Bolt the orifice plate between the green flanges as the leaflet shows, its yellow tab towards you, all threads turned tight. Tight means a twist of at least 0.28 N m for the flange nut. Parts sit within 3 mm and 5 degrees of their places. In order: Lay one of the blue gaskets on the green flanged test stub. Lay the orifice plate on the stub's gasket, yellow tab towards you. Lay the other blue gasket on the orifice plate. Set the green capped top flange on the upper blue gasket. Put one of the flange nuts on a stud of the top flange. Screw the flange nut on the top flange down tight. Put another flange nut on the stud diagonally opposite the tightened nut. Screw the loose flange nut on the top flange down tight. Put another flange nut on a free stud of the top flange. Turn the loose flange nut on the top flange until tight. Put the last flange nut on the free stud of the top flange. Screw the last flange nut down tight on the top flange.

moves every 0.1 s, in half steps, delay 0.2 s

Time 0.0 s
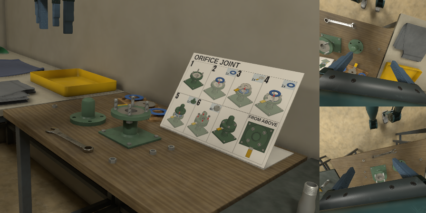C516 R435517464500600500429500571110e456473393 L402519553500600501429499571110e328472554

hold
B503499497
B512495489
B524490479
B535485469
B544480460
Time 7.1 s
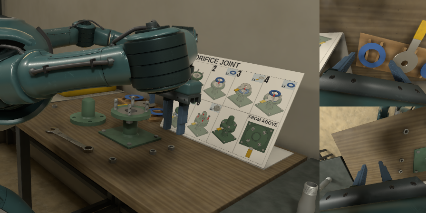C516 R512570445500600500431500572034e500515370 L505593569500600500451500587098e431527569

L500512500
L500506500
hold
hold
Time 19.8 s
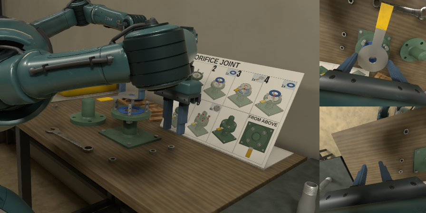C516 R512570445500600500431500572034e499515370 L481567512500600500431500572085e429507565

hold
L500500500
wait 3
L500502500
L500506500
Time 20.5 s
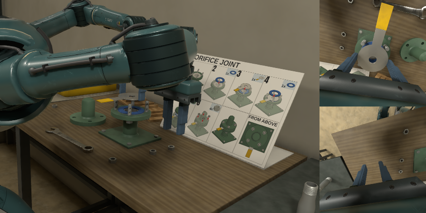C516 R512570445500600500431500572034e499515370 L482568512500600500431500572085e429507565

L500512500500498500500e500496498
L500518500
L500522498
L500528500
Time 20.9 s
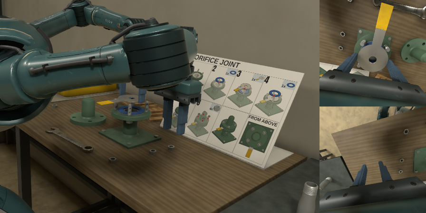C516 R512570445500600500431500572034e499514370 L482571512500600501430500572085e429507565

L500530500
L500528500
L500518500
L500512500
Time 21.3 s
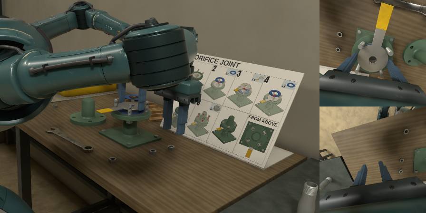C516 R512570445500600500431500572034e499514370 L482577512500600501430500572085e430510565

hold
L500502500
hold
hold
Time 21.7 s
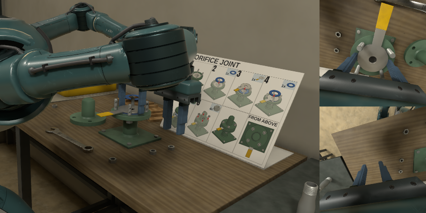C516 R512570445500600500431500572034e499514370 L482578512500600501430499572085e431511565

L500500500
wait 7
L500500500500500500512
hold
hold
hold
L500494500
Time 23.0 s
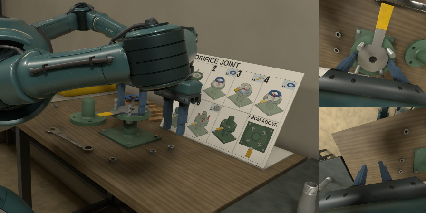C516 R512570445500600500431500572034e499514370 L482578512500600501430499572097e431511565

L500472502
L497450512
L496442538
L496448565500498500500
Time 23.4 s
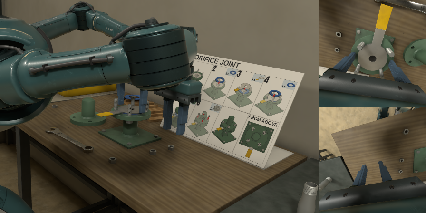C516 R512570445500600500431500572034e499514370 L481574512500600501430499572097e429508566

L497466587
L497482600500498500500e446508533
L496496605500496500500e446512531
L493504607e451518528
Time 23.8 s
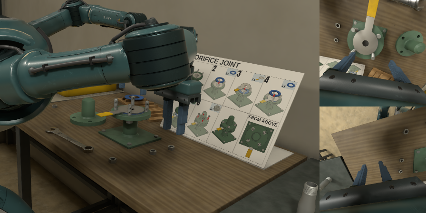C516 R512570445500600500431500572034e499514370 L481565528500600500430500571097e418508572

L493510607500498500500e456518523
L496514605500496500500
L496518605
L494520605502496500500
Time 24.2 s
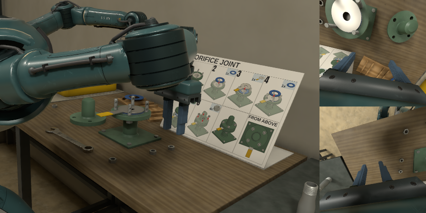C516 R512570445500600500431500572034e499515370 L480566552500600500428500569097e408513578

L494522603
L496524603500496500500
L496526602
L496528602e500512502
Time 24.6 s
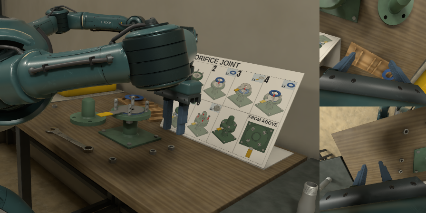C516 R512570445500600500431500572034e499514370 L479570575500600500426500568097e403518581

L496530602502498500500e508512500
L497534600502496500500e517514498
L497540600
L497542591500498498500
